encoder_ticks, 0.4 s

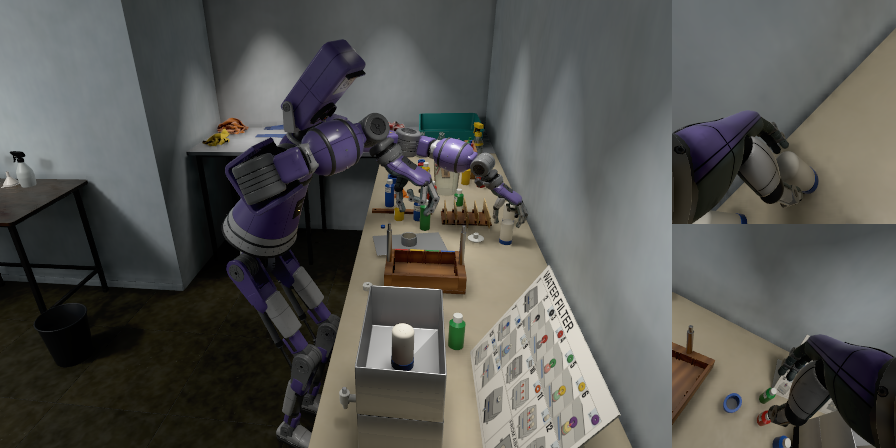R joints 148 59 -99 116 84 -77 53, 497 -199 344, 1 0 -100, 100 9 1, 45, tips 15 17 124, 24 77 126, 6 77 126, -10 40 66. L joints 102 48 -86 59 77 -44 16, 676 366 83, 0 -1 -100, -100 0 0, 58, tips 15 -10 125, 24 -83 125, 6 -83 125, -10 -40 66. Torso joints 436. Base. Camera 791 -1243 818, -40 81 -43, 91 42 -4
3737,2725,922,3371,3005,1172,2653,45,15,17,124,24,77,126,6,77,126,-10,40,66,3212,2598,1065,2719,2919,1549,2226,58,15,-10,125,24,-83,125,6,-83,125,-10,-40,66,436,0,0,2048

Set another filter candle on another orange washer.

3737,2725,922,3371,3006,1172,2653,45,14,16,124,24,77,126,6,77,126,-10,40,66,3205,2595,1066,2713,2919,1556,2223,52,15,-15,125,24,-78,125,6,-78,125,-10,-40,66,436,0,0,2048
